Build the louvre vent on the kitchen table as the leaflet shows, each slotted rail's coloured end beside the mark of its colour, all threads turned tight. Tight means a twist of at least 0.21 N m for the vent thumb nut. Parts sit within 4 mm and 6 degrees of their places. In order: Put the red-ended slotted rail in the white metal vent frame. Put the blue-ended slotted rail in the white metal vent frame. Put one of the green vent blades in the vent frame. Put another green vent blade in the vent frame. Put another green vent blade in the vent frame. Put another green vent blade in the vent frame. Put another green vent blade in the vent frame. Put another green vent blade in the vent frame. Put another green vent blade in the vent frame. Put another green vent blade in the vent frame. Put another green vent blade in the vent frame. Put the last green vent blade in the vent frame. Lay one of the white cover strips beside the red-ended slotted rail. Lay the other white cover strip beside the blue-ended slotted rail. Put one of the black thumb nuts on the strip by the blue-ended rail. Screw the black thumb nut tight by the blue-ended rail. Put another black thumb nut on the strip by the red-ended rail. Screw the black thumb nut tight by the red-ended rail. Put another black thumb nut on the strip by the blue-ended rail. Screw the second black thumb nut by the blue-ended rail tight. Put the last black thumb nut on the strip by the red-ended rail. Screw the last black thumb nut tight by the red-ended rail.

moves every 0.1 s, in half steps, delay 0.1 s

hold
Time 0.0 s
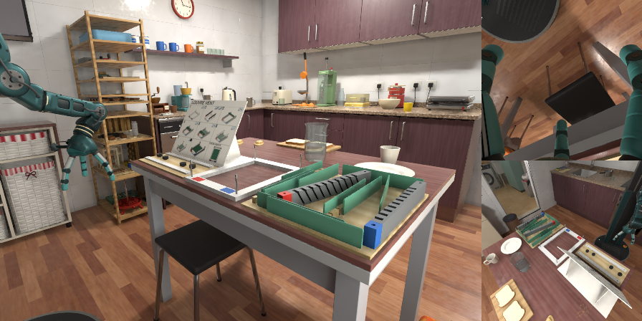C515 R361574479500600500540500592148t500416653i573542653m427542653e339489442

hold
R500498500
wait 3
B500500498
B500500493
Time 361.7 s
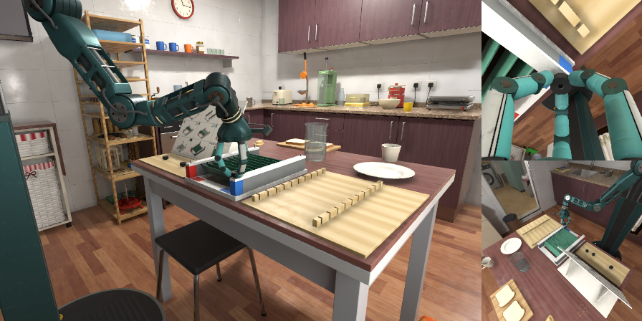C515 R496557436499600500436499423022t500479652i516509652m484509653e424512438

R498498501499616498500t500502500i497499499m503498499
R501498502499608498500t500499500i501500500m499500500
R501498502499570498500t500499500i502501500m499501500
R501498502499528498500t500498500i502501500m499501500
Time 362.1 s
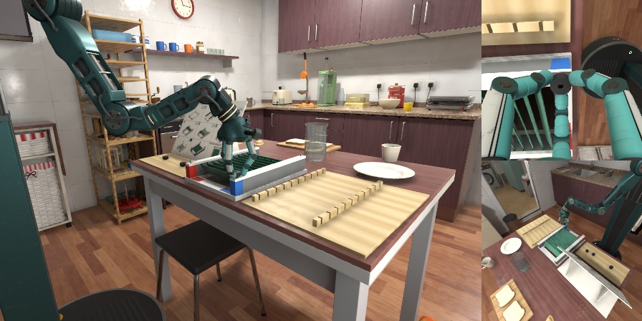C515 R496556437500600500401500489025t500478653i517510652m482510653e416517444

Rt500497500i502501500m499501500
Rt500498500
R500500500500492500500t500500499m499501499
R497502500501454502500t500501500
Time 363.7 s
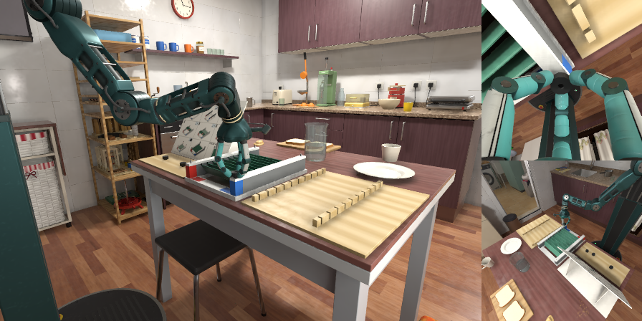C515 R496556437499600500453499412023t500479652i517510653m483510653e426510437

R500498500499614498500t500508497i491495496m508495496
R500498500499616498500t500502499i497498499m503498499
R500498500499600498500t500499500i501501500m499500500
R500498500499524498500t500498500i502501500m499501500
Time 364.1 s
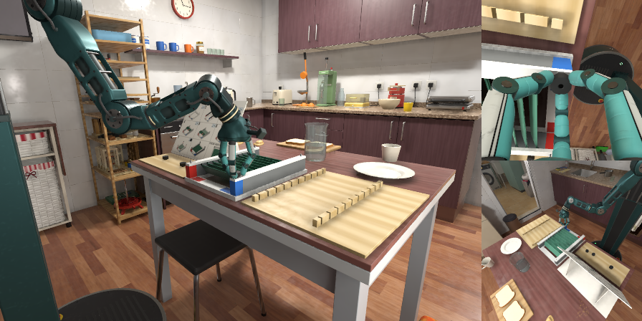C515 R496557437499600500404499473023t500479653i517510653m483510653e417516442

R500500500499442498500t500498500i502501500m498501500
R500500500500396500500t500498500i502501500m498501500
R502500499500386500500t500498500i502501500
R502500499502384499500i502501500m498501500
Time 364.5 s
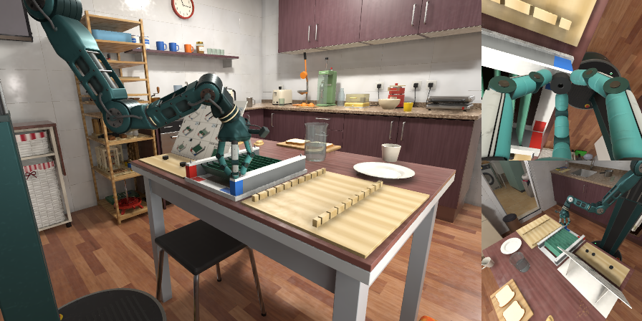C515 R496556436500600499420499439029t500476653i519511653m481511653e418515441

R501500502503384500500t500504500i497498500m504498500
R501500502501384502500t500506500i495497500m505497500
R501498502501398502500
R500498500501474502500t500502499i498499499m502499499
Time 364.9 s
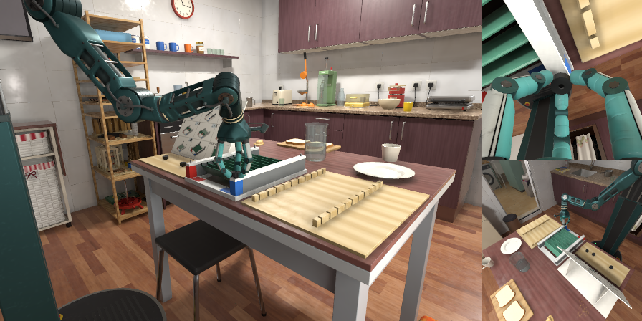C515 R496557437500600499480499402025t500478653i518511653m482510653e429508436

R500500500500558500500t500505498i494497497m507496497
R500500500500606500500t500508496i490494495m511493494
R498498501500616500500t500511495i488493493m514492492
R500500500499616498500i488493494m513492493
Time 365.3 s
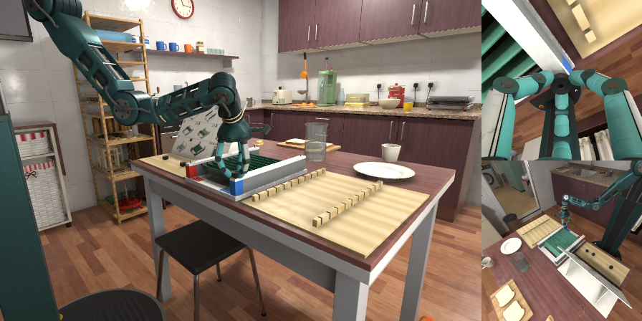C515 R496557437499600500453499412023t500479653i517510653m483510653e427510437

R500498500499616498500t500507497i491495496m510494495
R500498500499616498500t500502499i497498499m503498499
R500498500499600498500t500499500i501500500m499500500
R500498500499524498500t500498500i501501500m499501500
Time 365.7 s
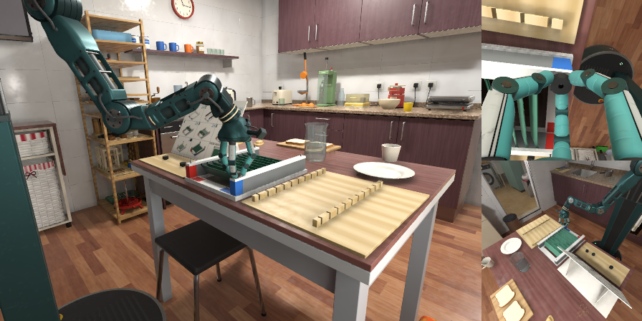C515 R496557437499600500404499473023t500479653i517510653m483510653e417516442

R500500500500442500500t500498500i502501500m498501500
R500500500500396500500t500498500i502501500m498501500
R500500500502384499500t500497500i502501500m498501500
R500500500502384499500t500499500i502501500m497502500
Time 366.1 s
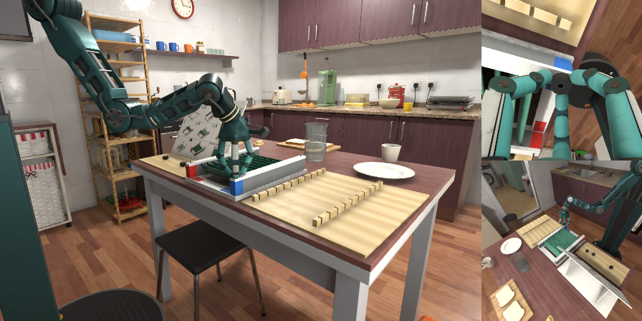C515 R496556436500600499421499439028t500477653i519511653m481511653e419515441

R500500500501384502500t500504500i496498500m504497499
R501500502501384502500t500506500i495497500m506496499
R501498502503400500500
R500498500503474500500t500501499i498499499m501499499
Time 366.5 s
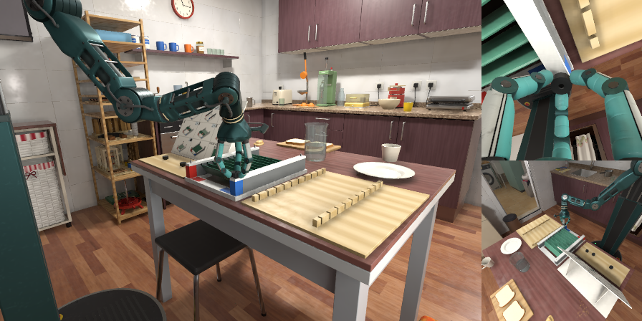C515 R496557437500600499489499401025t500479653i518510654m482510653e429508436

R500500500500558500500t500505498i494496497m506497497
R498500501498606501500t500508496i489494494m510494494
R498498501500616500500t500511495i488493493m513492493
R498500501500616500500
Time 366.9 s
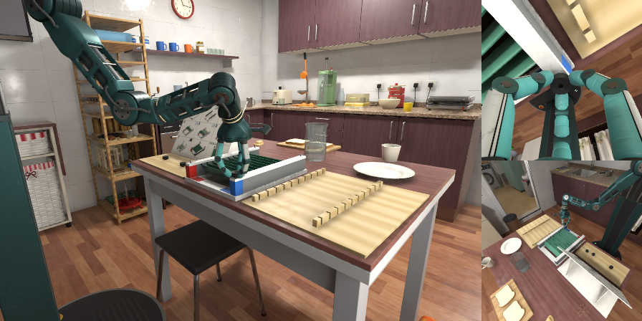C515 R496557436499600500453499412023t500479653i517510653m483510652e426510437

R500498500499616498500t500507497i491495496m509495496
R498498501499616498500t500502499i497498499m503498499
R500498500499600498500t500499500i501500500m499500500
R501498502499524498500t500498500i502501500m499501500
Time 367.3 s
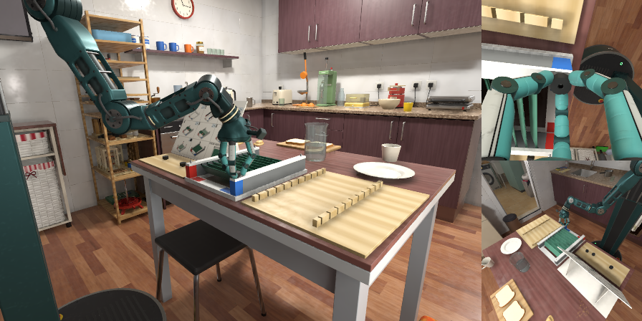C515 R496557437499600501404499473023t500479652i517510653m483510653e417516442

R501500502499442498500t500498500i502501500m498501500
R500500500500396500500t500498500i502501500m498501500
R502500499500386500500
R502498499502384499500
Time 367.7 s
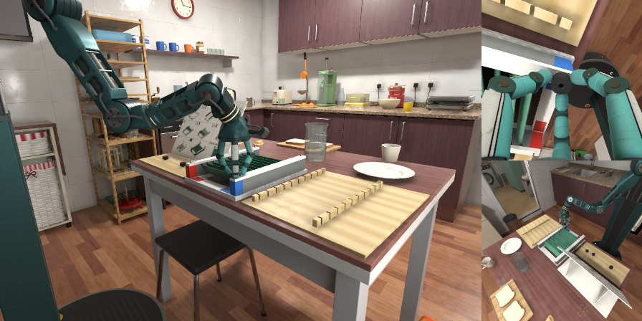C515 R496557437499600499421499439029t500476652i519511653m481511653e418515441

R500500500502384499500t500503500i497498500m503498500
R500500500501384502500t500505500i495497500m505497500
R500498500501400502500t500505500
R501498502501476502500t500501500i499500499m502499500
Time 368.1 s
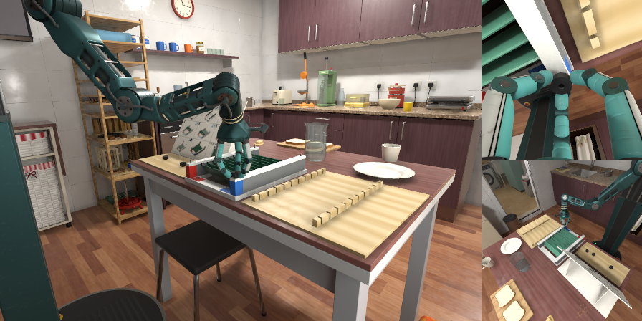C515 R496557437500600499490499401025t500478653i518510654m483510653e429508436

R500500500500558500500t500504498i494496497m505497497
R500500500500606500500t500507496i490494494m510494494
R498498501500616500500t500510496i488493494m513493493
R498498501499616498500t500510496i488493494
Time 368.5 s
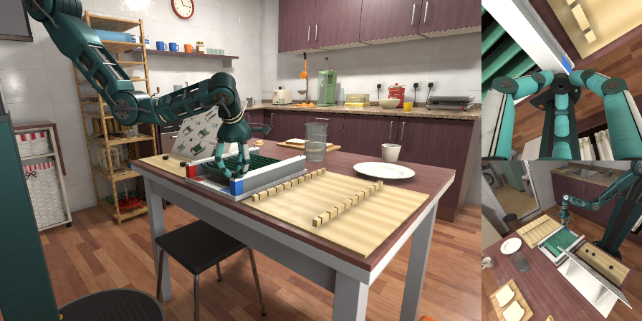C515 R496557436499600500463499407023t500479653i517510653m483510653e427510437

R500498500499614498500t500507497i491495496m509495496
R500498500499616498500t500502499i497498499m503498499
R501498502499600498500t500499500i501500500m499500500
R501498502499526498500t500498500i502501500m499501500
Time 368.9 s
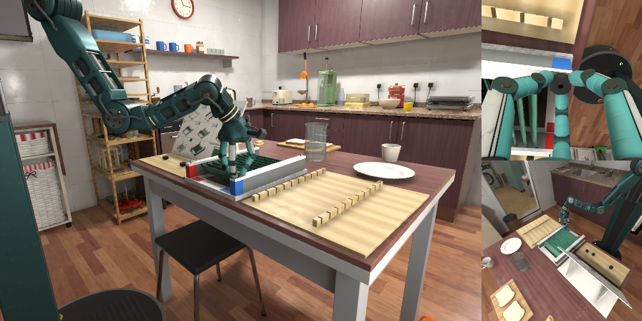C515 R496557437499600500404499473023t500479652i517510653m483510653e417516442

R500498500499442498500t500498500i502501500m498501500
R499500498500394500500t500498500
R502500499500384500500i501501500
R503500500502384499500m499501500
